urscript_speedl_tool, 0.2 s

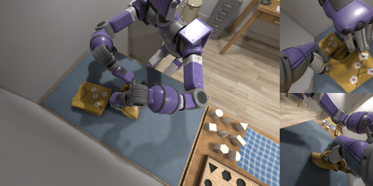R -39 634 330, 7 99 -13, 89 -12 -44, 2, tips 13 45 122, 22 60 126, 4 64 124, -13 56 122. L -76 634 211, 4 100 -8, 95 -6 -31, 2, tips 15 -31 124, 21 -48 125, 4 -48 126, -13 -47 122. Base. Camera 785, 3 92 40, 100 -3 0

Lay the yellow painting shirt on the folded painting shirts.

speedl(in_tool([-0.041, -0.024, -0.048, 0.01, -0.05, -0.03]), a=5) # right
rq_move(255) # right
set_thumb([0.000, 0.000, 0.000]) # right
set_index([0.000, 0.000, 0.000]) # right
set_middle([0.000, 0.000, 0.000]) # right
set_ring([0.000, 0.000, 0.000]) # right
speedl(in_tool([-0.032, -0.037, -0.044, 0.02, -0.04, -0.02]), a=5) # left
rq_move(255) # left
set_thumb([0.000, 0.000, 0.000]) # left
set_index([0.000, 0.000, 0.000]) # left
set_middle([0.000, 0.000, 0.000]) # left
set_ring([0.000, 0.000, 0.000]) # left
set_base([0.000, 0.000, 0.00])
